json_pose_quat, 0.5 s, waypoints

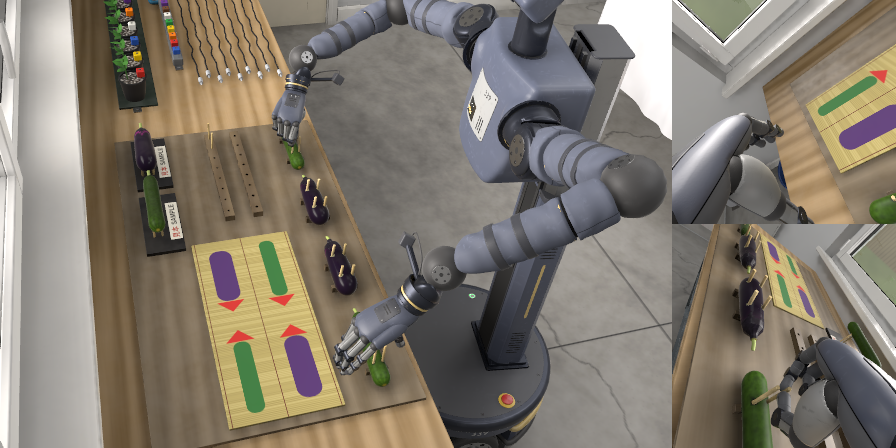R 502 -265 832, 8 13 -99, 32 94 15, 0, tips 18 37 106, 19 52 108, 7 46 63, -10 43 56, -22 42 51. L 428 511 973, 0 0 -100, -97 -22 0, 96, tips 15 12 123, 21 -106 124, 4 -106 125, -13 -107 122, -28 -104 102. Base. Camera 653 1295 2042, -13 -71 -69, -99 12 6
{"right": {"position": [0.502, -0.265, 0.832], "rotation": [0.029, 0.166, 0.983, 0.069], "gripper": 0.000, "thumb": [0.018, 0.037, 0.106], "index": [0.019, 0.052, 0.108], "middle": [0.007, 0.046, 0.063], "ring": [-0.010, 0.043, 0.056], "little": [-0.022, 0.042, 0.051]}, "left": {"position": [0.428, 0.511, 0.973], "rotation": [0.002, -0.782, 0.623, 0.000], "gripper": 0.096, "thumb": [0.015, 0.012, 0.123], "index": [0.021, -0.106, 0.124], "middle": [0.004, -0.106, 0.125], "ring": [-0.013, -0.107, 0.122], "little": [-0.028, -0.104, 0.102]}, "base": [0.000, 0.000, 0.000]}

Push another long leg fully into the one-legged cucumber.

{"right": {"position": [0.501, -0.266, 0.831], "rotation": [0.028, 0.165, 0.984, 0.067], "gripper": 0.002, "thumb": [0.017, 0.033, 0.106], "index": [0.019, 0.056, 0.108], "ring": [-0.011, 0.043, 0.055], "little": [-0.021, 0.042, 0.051]}, "left": {"position": [0.430, 0.510, 0.973], "rotation": [0.001, -0.782, 0.623, 0.001]}}
